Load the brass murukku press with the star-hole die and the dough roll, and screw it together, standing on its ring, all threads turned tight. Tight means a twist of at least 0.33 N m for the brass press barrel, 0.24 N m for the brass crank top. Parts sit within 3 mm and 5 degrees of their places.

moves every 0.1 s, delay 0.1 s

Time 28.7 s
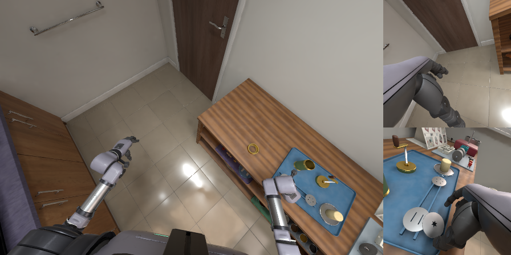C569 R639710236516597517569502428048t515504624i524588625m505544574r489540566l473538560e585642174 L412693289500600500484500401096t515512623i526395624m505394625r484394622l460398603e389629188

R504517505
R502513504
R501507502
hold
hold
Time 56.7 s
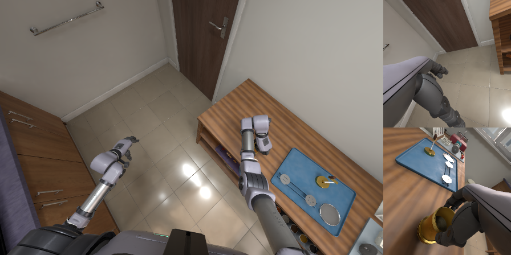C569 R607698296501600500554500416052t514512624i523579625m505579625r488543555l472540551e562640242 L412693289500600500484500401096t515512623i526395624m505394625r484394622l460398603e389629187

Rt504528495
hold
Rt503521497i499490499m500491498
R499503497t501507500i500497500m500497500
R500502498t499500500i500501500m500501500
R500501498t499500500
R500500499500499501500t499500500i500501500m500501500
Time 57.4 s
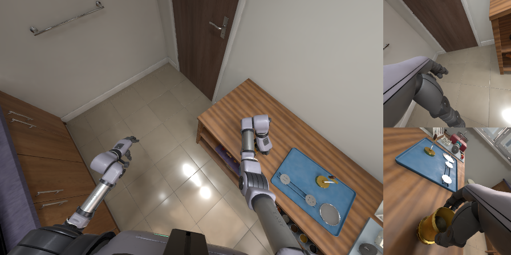C569 R607698295500600500554500416057t514509624i524581625m505581625r488543555l472540551e562639243 L412693289500600500484500401096t515512623i526395624m505394625r484394622l460398603e389629187

R500499499500495500500i500501500m500501500
R501499499500488500500t500498500i500503500m500503500
R500499500500473500500t501495500i501507500m500507500r500499503l500499502
R500500500500460500500t501494500i501507500m500507500r500499505l501498505
R499501500500452500500t501497500r500499506l501498505
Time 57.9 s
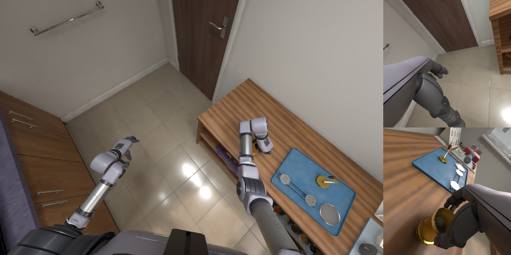C569 R607698295499600500581500442068t515504625i524587625m505587625r488542558l473539553e558645234 L412693289500600500484500401096t515512623i526395624m505394625r484394622l460398603e389629187

R500501501500449500500i500502500r500499506l500499505
R500502501501449500500t500501500m500501500r500499505l500500504
R500502500501448500500l500500503
R500503499501448500500r500499502
R500503500501448500500
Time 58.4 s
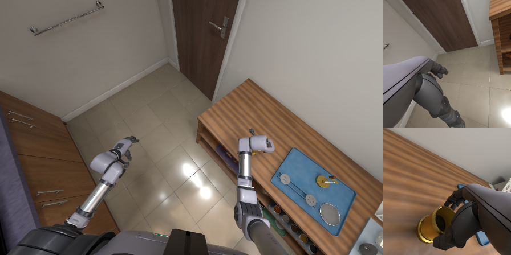C569 R607699296499600499594501535070t515504625i524589625m505589625r489540565l473538559e559652210 L412693289500600500484500401096t515512623i526395624m505394625r484394622l460398603e389629188

R500502501501448500500
R500502501501447500500
R500502501501448501500
R500502500501449502500
R500502500501449502500
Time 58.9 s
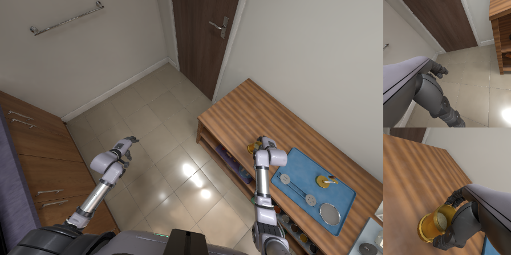C569 R607701296501600498522501598070t515504625i524589625m505589625r489540566l473538559e577649196 L412693289500600500484500401096t515512623i526395624m505394625r484394622l460398603e389629188

R500502500501448501500
R500502501501447501500
R500502501500448502500
R500501500500448502500
R500501500500447502500
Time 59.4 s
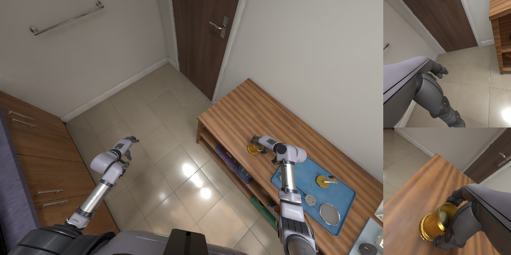C569 R607703295502600500431501572070t515504625i524589625m505589625r489540566l473538559e594641207 L412693289500600500484500401096t515512623i526395624m505394625r484394622l460398603e389629188

R500501500500447502500
R499500501499447501500
R499500501499448501500
R499500501499449501500
R499500500499453500500
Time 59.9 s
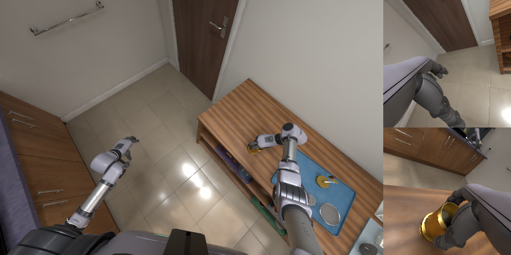C569 R607704295500600501402500482070t515504625i524589625m505589625r489540566l473538559e589632239 L412693289500600500484500401096t515512623i526395624m505394625r484394622l460398603e389629187

R498499500499461500500
R498499499498476500500
hold
hold
hold
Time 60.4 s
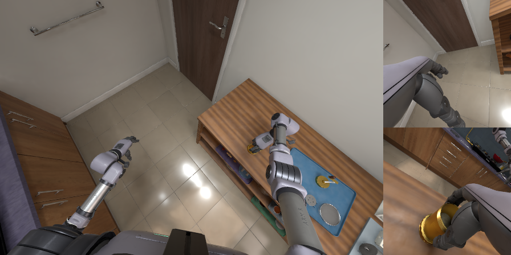C569 R607704295500600500415500447070t515504625i524589625m505589625r489540566l473538559e584626251 L412693289500600500484500401096t515512623i526395624m505394625r484394622l460398603e389629187

R500500502t500501500i500498500m500498500
Rt500504500i500495500m500495500
Rm500495500
R500500500500500499500t500504500i500495500m500495500
Rt500504500i500495500m500495500
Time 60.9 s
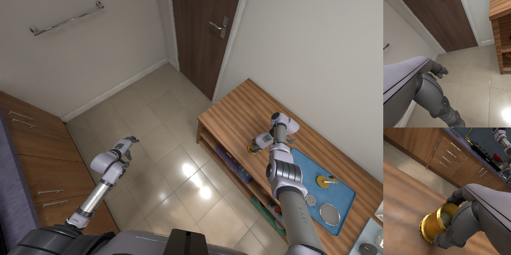C569 R607703296501600500415500447061t515508625i524584625m505584625r489540566l473538559e584625252 L412693289500600500484500401096t515512623i526395624m505394625r484394622l460398603e389629187

Rt500504500i500495500m500495500
R500501500t500504500i500495500m500495500
Ri500498500m500498500
Rt501514499i500494500m500494499r500501498l500500499
R500501500500502500500t502523497i499489499m500490498r500500497l500500497
R500501500500510500500t502526496i499487498m500488497r500500497
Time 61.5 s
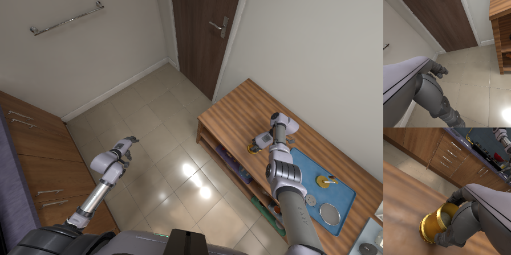C569 R607704296501600500415500448054t515511624i524580626m505581625r489540565l473538559e584625252 L412693289500600500484500401096t515512623i526395624m505394625r484394622l460398603e389629188

R500501500501519500500t502527495i499485498m500485497r500500497l500500498
R500501500501533500500r500500497l500500498
R500501501501546500500r500500497l500500498
R500502500501551500500r500500497l500500498
R500503500501553500500
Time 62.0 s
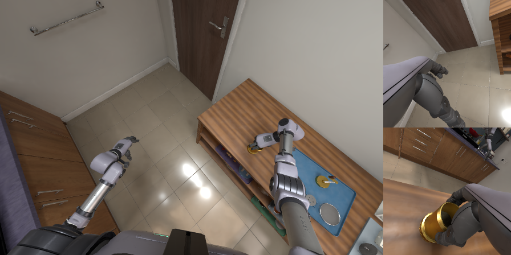C569 R607704296501600500400501502053t514512624i523580625m505580625r489540560l473538555e592635230 L412693289500600500484500401096t515512623i526395624m505394625r484394622l460398603e389629188

R499505499501553500500r500501498l500501498
R499507498501552500500
R499508497501553500500
R499509497501553500500m500487497r500501498l500501499
R500509496501552500500
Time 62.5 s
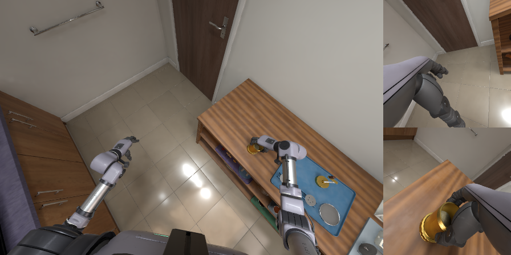C569 R606704296501600500448501585053t515512624i523579625m505579625r488541558l473539552e590643201 L412693289500600500484500401096t515512623i526395624m505394625r484394622l460398603e389629187

R499509496500552500500
R499509496500553500500r500501499l500501499
R499509496500552500500
R499509496499553499500
R499509496499553499500
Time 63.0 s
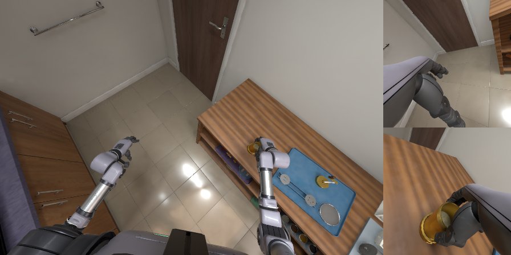C569 R607704296500600501542499591052t515511624i523579625m505579625r488543556l472540551e569651198 L412693289500600500484500401096t515512623i526395624m505394625r484394622l460398603e389629187

R498509496499552500500
R498509496499552500500
R498509497499553500500
R498509497499553500500
R498509497498553500500
